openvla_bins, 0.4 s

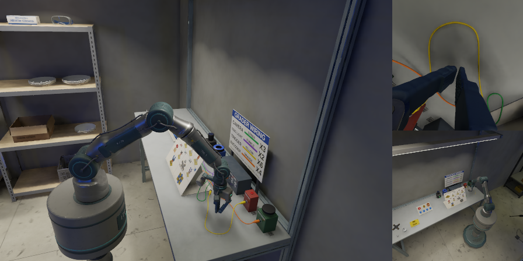R 113 405 1263, -2 91 42, -83 -25 50, 4. Base. Camera 957, 3 -90 -43

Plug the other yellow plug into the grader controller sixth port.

130 154 115 118 141 118 20 128 128 128
